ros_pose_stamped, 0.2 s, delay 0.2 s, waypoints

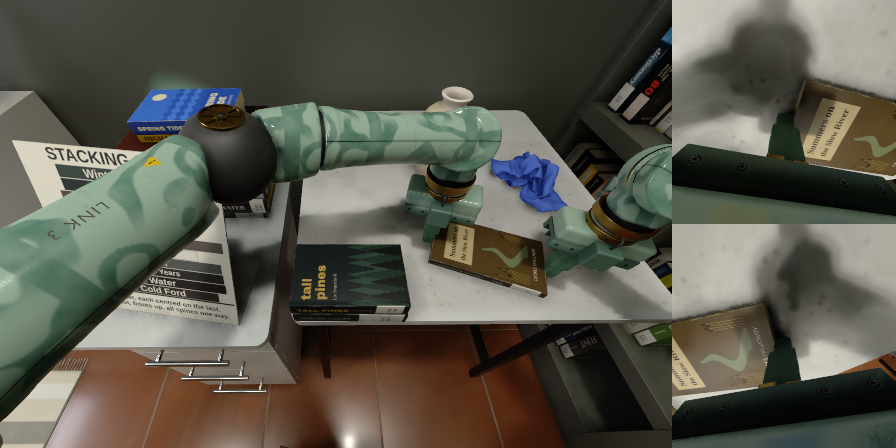R 514 -320 765, 2 6 -100, -20 -98 -6, 0. L 557 -118 765, -1 -5 -100, -19 -98 5, 0. Base. Head 9 52. Camera 226 11 1186, 61 9 -78, 15 -99 0
right_pose: {position: {x: 0.5138, y: -0.3201, z: 0.7653}, orientation: {x: -0.995, y: 0.099, z: -0.005, w: 0.029}}
right_gripper: {position: 0.0000}
left_pose: {position: {x: 0.5568, y: -0.1178, z: 0.7647}, orientation: {x: 0.995, y: -0.093, z: -0.002, w: 0.027}}
left_gripper: {position: 0.0000}
base: {forward: 0.0000, left: 0.0000, turn_left: 0.000}
head: {pan: 0.150, tilt: 0.900}

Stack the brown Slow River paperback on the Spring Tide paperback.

right_pose: {position: {x: 0.5187, y: -0.2836, z: 0.8175}, orientation: {x: -0.995, y: 0.097, z: -0.007, w: 0.036}}
left_pose: {position: {x: 0.5566, y: -0.0943, z: 0.8162}, orientation: {x: 0.994, y: -0.098, z: -0.002, w: 0.039}}
base: {forward: -0.0002, left: 0.0004, turn_left: 0.000}
head: {pan: 0.141, tilt: 0.899}
